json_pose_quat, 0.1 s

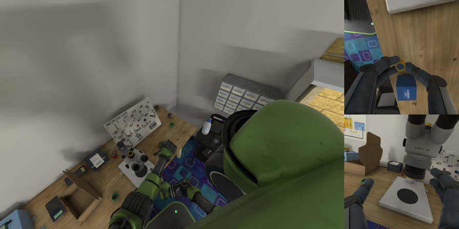R 345 -46 899, 88 47 6, 43 -85 29, 113, tips 0 -66 146, 12 64 146, -12 64 146. L 453 -238 811, -2 1 -100, 100 1 -2, 10, tips 0 14 144, 12 -12 147, -12 -13 146. Base. Camera 96 -49 1707, 55 -40 -73, -59 -81 0
{"right": {"position": [0.345, -0.046, 0.899], "rotation": [0.071, -0.636, -0.260, -0.723], "gripper": 0.113, "thumb": [0.000, -0.066, 0.146], "index": [0.012, 0.064, 0.146], "middle": [-0.012, 0.064, 0.146]}, "left": {"position": [0.453, -0.238, 0.811], "rotation": [0.010, -0.705, -0.709, 0.007], "gripper": 0.010, "thumb": [0.000, 0.014, 0.144], "index": [0.012, -0.012, 0.147], "middle": [-0.012, -0.013, 0.146]}, "base": [0.000, 0.000, 0.000]}

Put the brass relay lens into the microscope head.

{"right": {"position": [0.346, -0.046, 0.899], "index": [0.012, 0.065, 0.147], "middle": [-0.012, 0.065, 0.147]}, "left": {"position": [0.463, -0.221, 0.855], "rotation": [0.095, -0.721, -0.681, 0.090], "gripper": 0.000, "thumb": [0.000, 0.004, 0.140], "index": [0.012, -0.002, 0.143], "middle": [-0.012, -0.006, 0.143]}}
